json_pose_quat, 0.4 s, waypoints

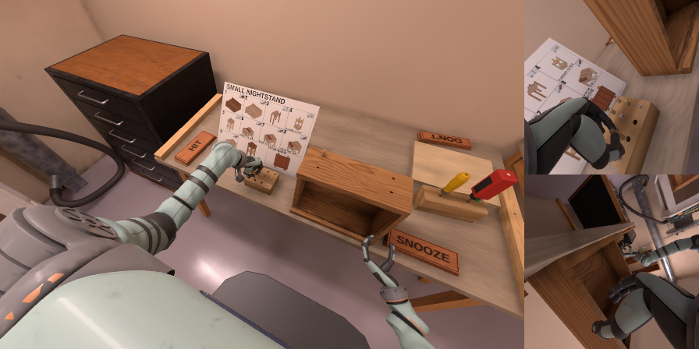R 428 -173 820, 96 2 28, -3 100 2, 42, tips 13 12 105, 17 67 106, 3 67 106. L 503 296 797, 0 -1 -100, -91 42 0, 0, tips 14 -28 90, 16 -45 92, 5 -36 59. Base. Head 27 50. Camera 88 35 1441, 53 29 -80, 45 -89 -3
{"right": {"position": [0.428, -0.173, 0.820], "rotation": [0.800, 0.001, 0.599, 0.017], "gripper": 0.042, "thumb": [0.013, 0.012, 0.105], "index": [0.017, 0.067, 0.106], "middle": [0.003, 0.067, 0.106]}, "left": {"position": [0.503, 0.296, 0.797], "rotation": [0.001, 0.539, -0.842, 0.003], "gripper": 0.000, "thumb": [0.014, -0.028, 0.090], "index": [0.016, -0.045, 0.092], "middle": [0.005, -0.036, 0.059]}, "base": [0.000, 0.000, 0.000], "head": [0.471, 0.872]}

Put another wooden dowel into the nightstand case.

{"right": {"thumb": [0.013, 0.011, 0.105], "middle": [0.003, 0.068, 0.105]}, "left": {"position": [0.506, 0.284, 0.894], "rotation": [0.021, 0.555, -0.831, -0.037], "thumb": [0.015, -0.029, 0.090], "index": [0.016, -0.043, 0.091]}, "head": [0.470, 0.871]}
